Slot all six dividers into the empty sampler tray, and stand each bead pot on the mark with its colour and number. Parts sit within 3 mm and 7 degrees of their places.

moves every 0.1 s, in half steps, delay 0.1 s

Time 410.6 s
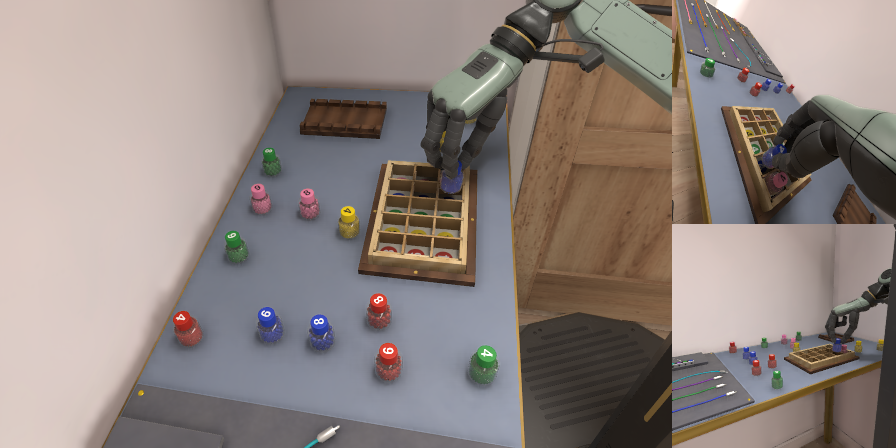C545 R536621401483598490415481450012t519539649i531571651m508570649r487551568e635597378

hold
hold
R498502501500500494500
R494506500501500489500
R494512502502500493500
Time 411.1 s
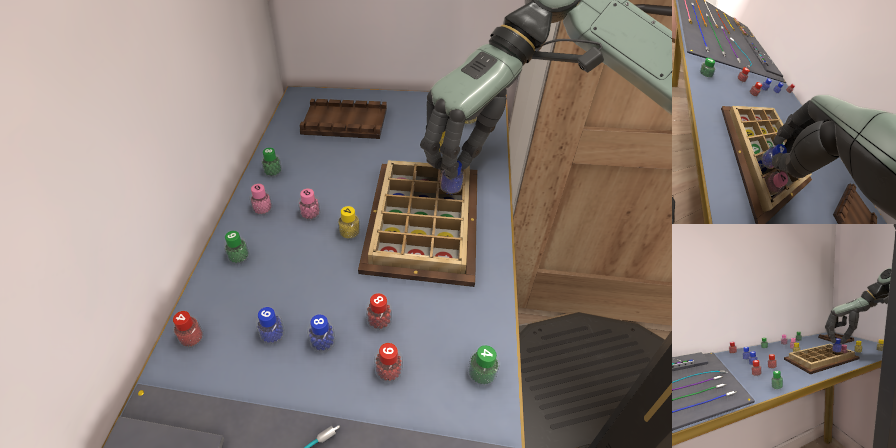C545 R536621401486599490415483450012t519539649i531571651m508570649r487551568e633597380

R498516501
R502520499
R502522499
R500520500
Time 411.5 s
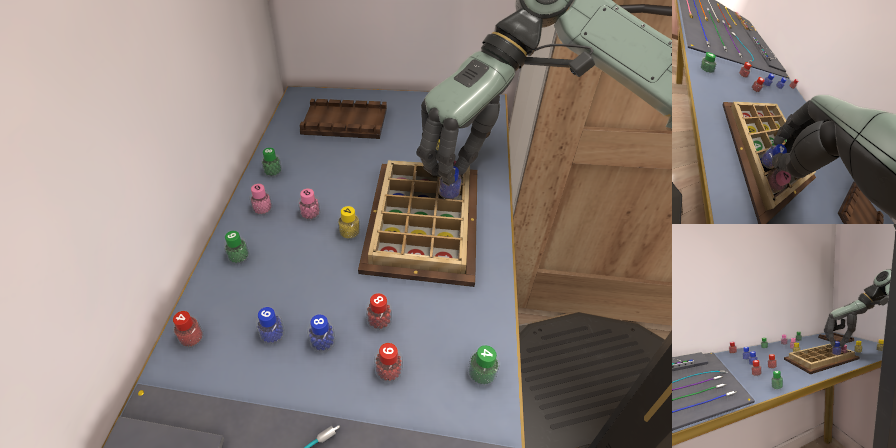C545 R536625401488599491414486450012t519539649i531571651m508570649r487551568e634597379

R500516500
R500510500
R500504500
R500502500
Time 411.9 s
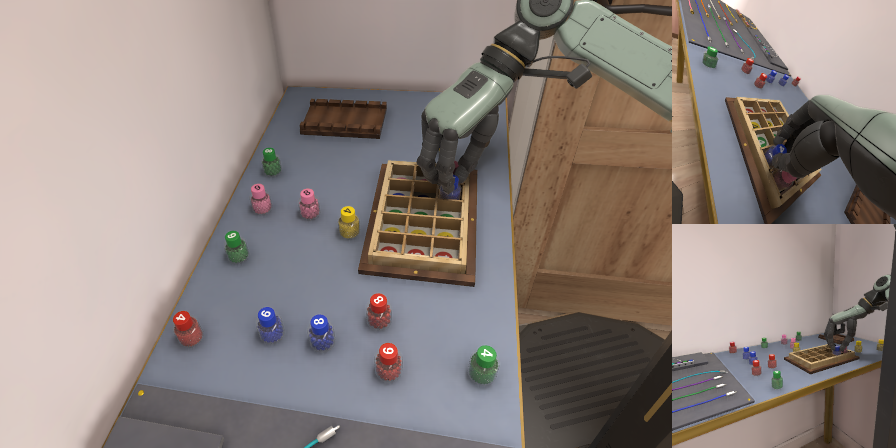C545 R535628401488599491414485450012t519539649i531571651m508570649r487551568e635597379

hold
hold
hold
Rt501507498i499495498m500498499
Rt500499500i500499500m500499500
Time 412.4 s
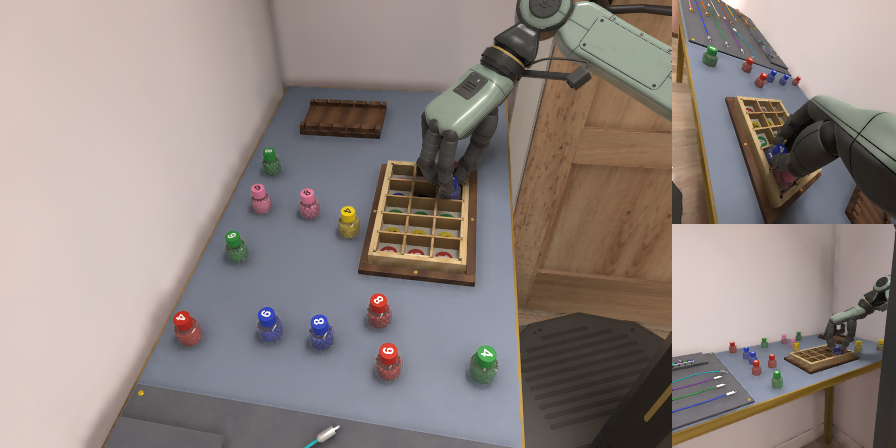C545 R535629401488599491414485450012t519539649i531571651m508570649r487551568e635597379

Ri500501500m500501500
hold
Rt501500500i500501500m500502500
Rt500499500i500501500m500502500
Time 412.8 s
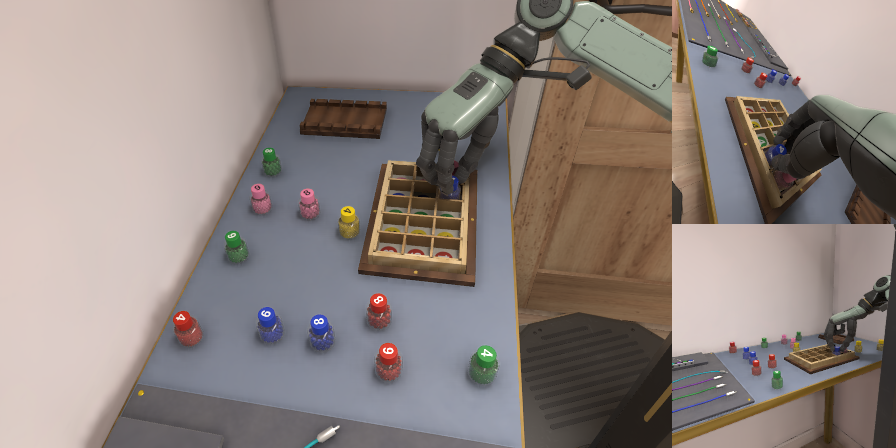C545 R535629401488599491414485450016t519537649i532573651m508572650r487551568e635597379

Rt500495500i499505500m500506500r500500501
Rt500494499i499508499m500507500r500498506
Rt500497499i499506499m500505500r500499506
Rt501500499i500502499r500499507
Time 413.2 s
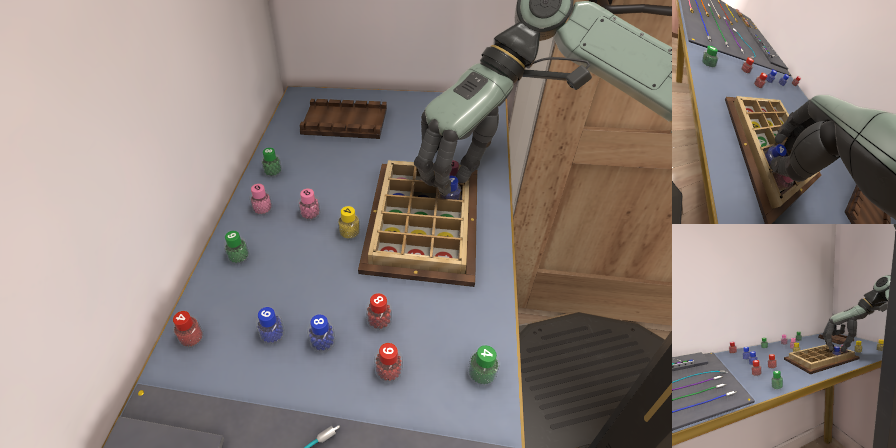C545 R535629401488599491414485450028t519532648i530580650m508578650r487550573e635597379

Rt501502500r500499506
Rr500499505
R498488501r500499503
R496468501
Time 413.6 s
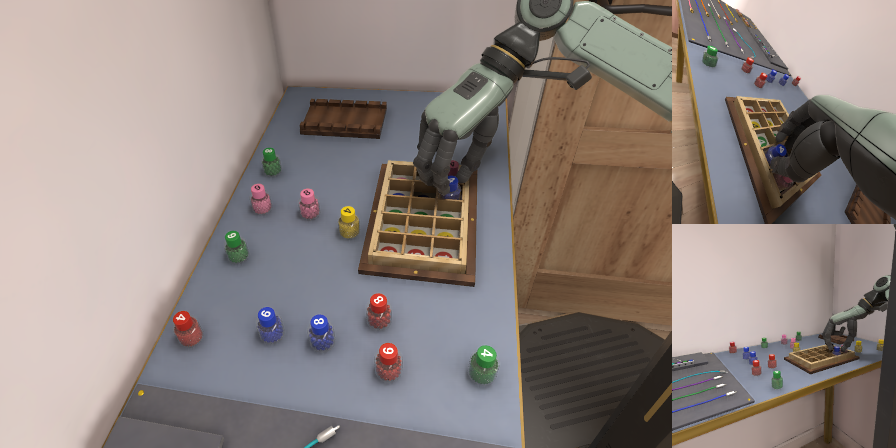C545 R535627401488599491414485450026t520534649i531579650m508578650r487549579e634597379

R475460501r500500501
R445468504
R419480507501500498500
R404492507
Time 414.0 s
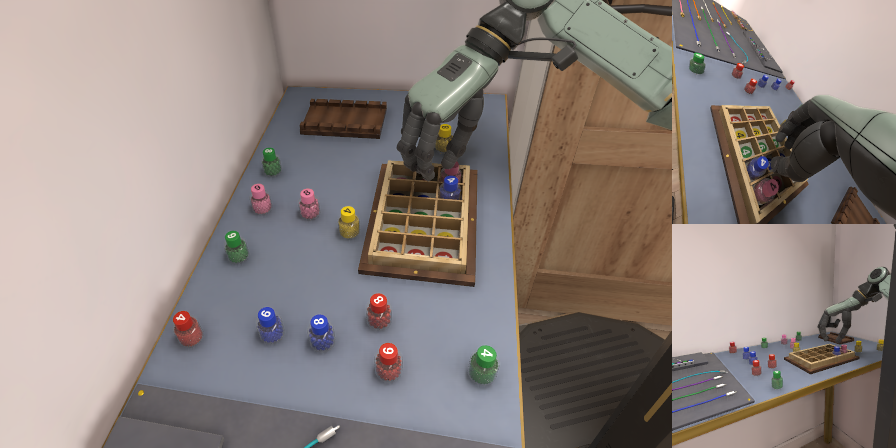C545 R524621402489599492414487450026t520534649i531579650m508578650r487549580e624598386

R400498507502500499500
R400500507502500499500
R400500507502500499500
R400500509502500499500
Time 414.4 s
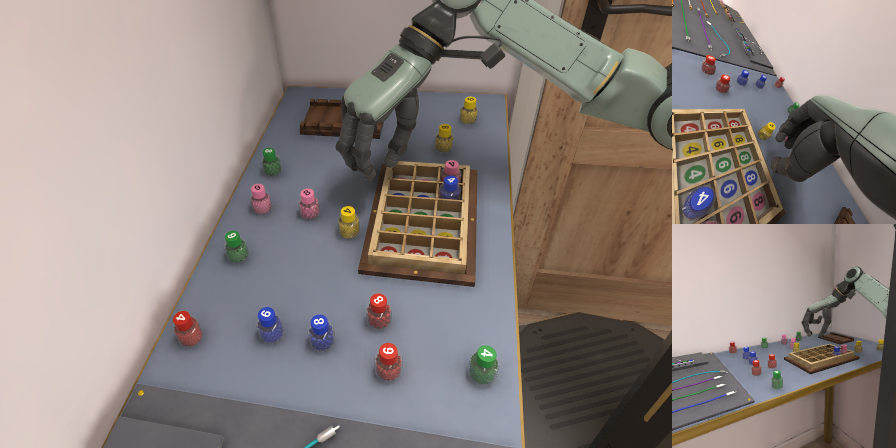C545 R499620403492599493414489450026t520534649i531579650m508578650r487549580e604596395

R398500507502500499500
R398500507502500499500
R400500507502500499500
R400500509504500501500
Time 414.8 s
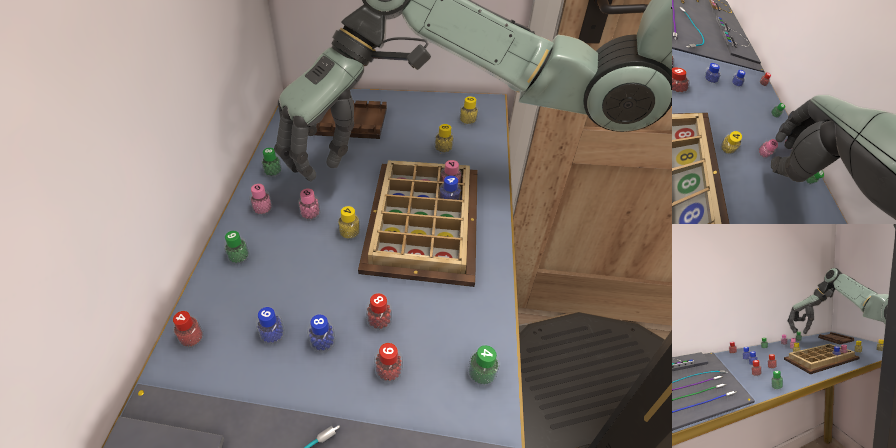C545 R479620405494600494414492449026t520534649i531579650m508578650r487549580e584590400

R405500509504502501500
R412502507
R433508505
R457518504502500501500
